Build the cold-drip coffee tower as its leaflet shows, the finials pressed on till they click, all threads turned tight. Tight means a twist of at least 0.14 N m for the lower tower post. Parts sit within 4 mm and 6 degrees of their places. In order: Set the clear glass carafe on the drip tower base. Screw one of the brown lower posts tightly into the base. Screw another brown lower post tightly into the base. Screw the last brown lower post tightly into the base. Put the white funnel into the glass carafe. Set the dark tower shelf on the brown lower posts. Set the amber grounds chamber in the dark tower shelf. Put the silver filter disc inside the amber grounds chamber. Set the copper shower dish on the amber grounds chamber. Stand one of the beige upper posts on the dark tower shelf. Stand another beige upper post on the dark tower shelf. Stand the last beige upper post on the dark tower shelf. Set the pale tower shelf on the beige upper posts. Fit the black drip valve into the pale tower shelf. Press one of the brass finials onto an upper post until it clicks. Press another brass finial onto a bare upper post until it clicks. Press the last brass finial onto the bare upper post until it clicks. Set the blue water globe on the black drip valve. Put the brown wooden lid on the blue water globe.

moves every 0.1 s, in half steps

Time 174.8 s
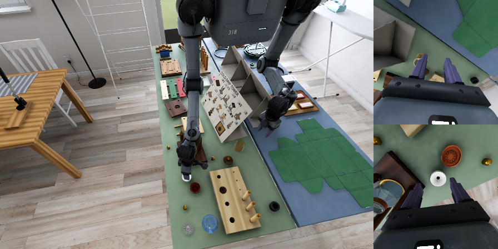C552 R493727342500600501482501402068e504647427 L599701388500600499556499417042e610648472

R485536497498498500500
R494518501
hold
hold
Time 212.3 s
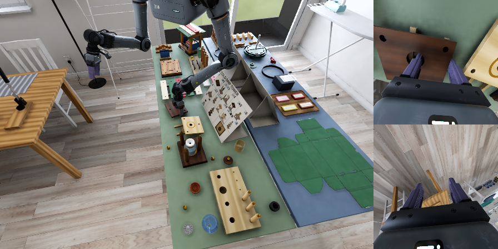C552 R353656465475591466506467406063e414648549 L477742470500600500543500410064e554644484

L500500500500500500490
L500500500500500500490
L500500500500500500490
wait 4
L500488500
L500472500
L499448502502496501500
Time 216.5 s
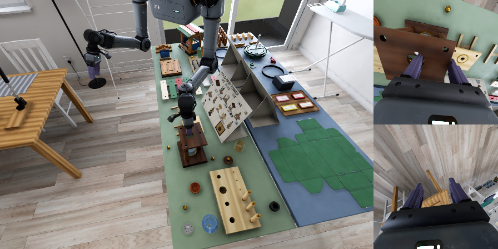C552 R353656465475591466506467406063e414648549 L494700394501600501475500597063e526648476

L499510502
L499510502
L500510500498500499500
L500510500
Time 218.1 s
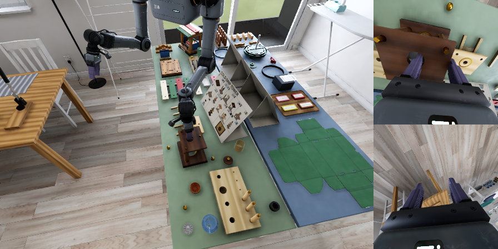C552 R353656465475591466506467406063e414648549 L494709395501600500475500597063e523648478

hold
L500502500500500500514
hold
hold
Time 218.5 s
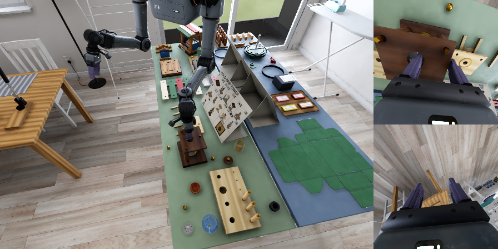C552 R353656465475591466506467406063e414648549 L494709395501600500475500597073e522648478

hold
hold
hold
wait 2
L500488500
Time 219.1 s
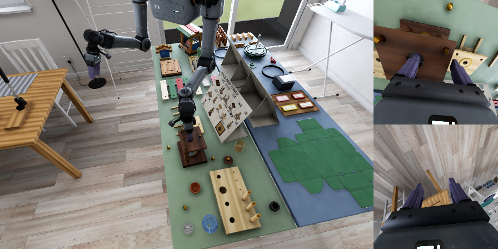C552 R353656465475591466506467406063e414648549 L494709395501600500475500597077e522648478

L503472499
L514454497500498500500
L531446496500494500500
L554458494500490500500
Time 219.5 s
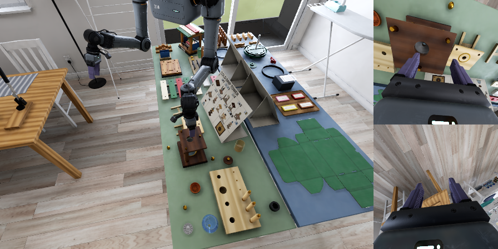C552 R353656465475591466506467406063e414648549 L499699394501600500472500596077e527648477

L575478494500486500500
L594492492500482500500
L606498491501480498500e511500512
L612498489500480500500e509500508
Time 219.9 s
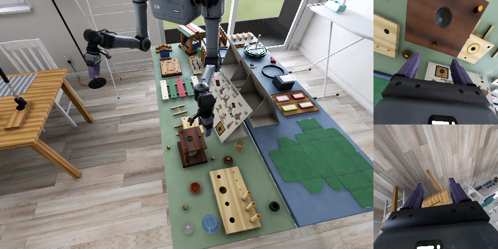C552 R353656465475591466506467406063e414648549 L520697392501600500459500591077e531648479

L614500491500478500500e510500499
L614500491500476500500
L612500489500476500500
L612508489498478499500
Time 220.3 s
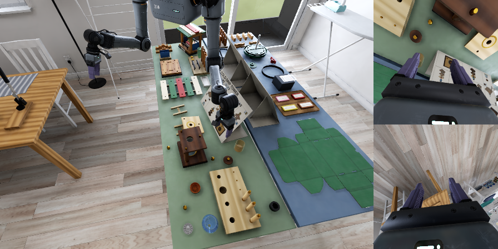C552 R353656465475591466506467406063e414648549 L546697390500600500443500582077e533648478

L610518488498480499500
L605542490501482498500
L595564490501484498500
L571578494498486499500
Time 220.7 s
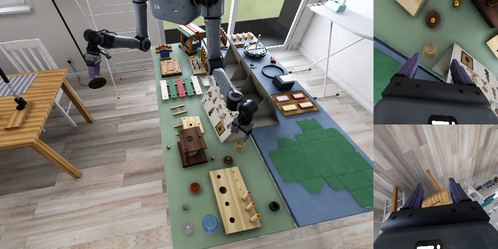C552 R353656464475591466506467406063e414648549 L568708388500600501433499574077e533646470

L548578496498490499500
L525560498
L511536498
L501518498
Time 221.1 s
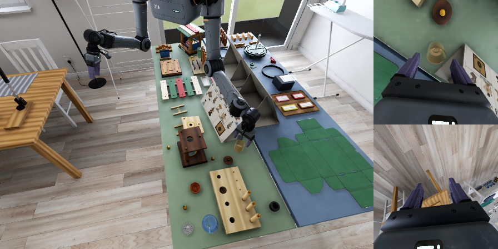C552 R353656465475591466506467406063e414648549 L573720387500600500430500572077e532645464

hold
hold
hold
L499508502500500500495
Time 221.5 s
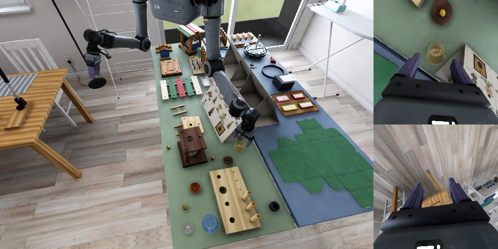C552 R353656465475591466506467406063e414648549 L573720387500600500430500572077e532645464

L499516504
L499528504
L499540502
L500544500
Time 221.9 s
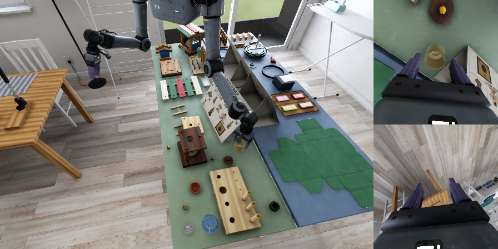C552 R353656465475591466506467406063e414648549 L573727388500600500430500572072e531644462

L500540500
L500530500
L500520500
hold
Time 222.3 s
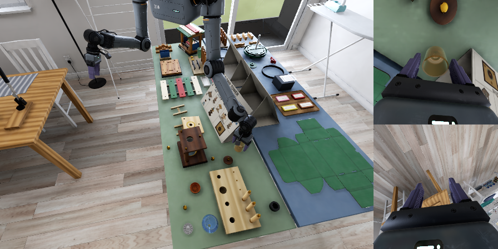C552 R353656465475591466506467406063e414648549 L573733388500600500430500572072e532643459

L500502500
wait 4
L502500501
hold
L503500499
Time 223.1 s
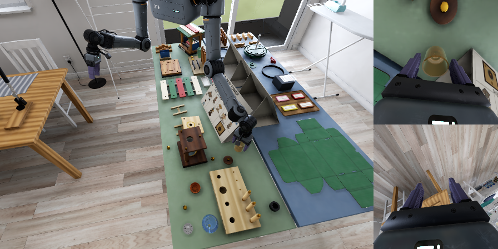C552 R353656465475591466506467406063e414648549 L573733388500600500430500572072e532643459

L501500498
hold
hold
L500500500500500500460
L500500500500500500460
